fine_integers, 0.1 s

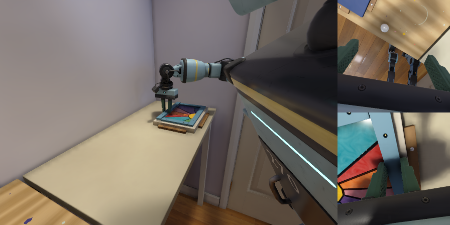R 388 -559 43, 0 -1 -100, 94 -33 0, 23. L 523 207 272, 0 0 -100, 0 -100 0, 110. Base. Camera 306 192 336, 9 -92 -37, -100 -9 -1
38817,-55861,4315,25558,18137,-53,2275,52284,20746,27197,31404,22,16,11000,0,0,0

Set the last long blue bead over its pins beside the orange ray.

38807,-55874,3989,25523,18177,-2,1299,52290,20738,27196,31404,22,15,11000,-14,20,-1
